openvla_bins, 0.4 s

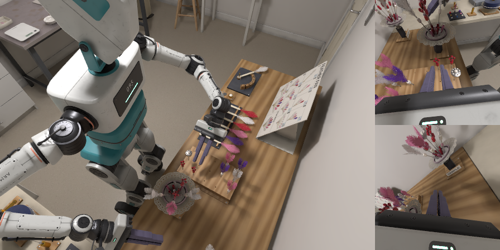R -100 398 785, 87 33 37, -46 82 34, 4. L 47 153 983, -36 92 17, -87 -40 30, 18. Base. Camera 1006, -1 -58 -82

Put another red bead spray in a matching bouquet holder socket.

128 128 128 128 128 128 14 126 139 133 128 128 129 36 128 128 128
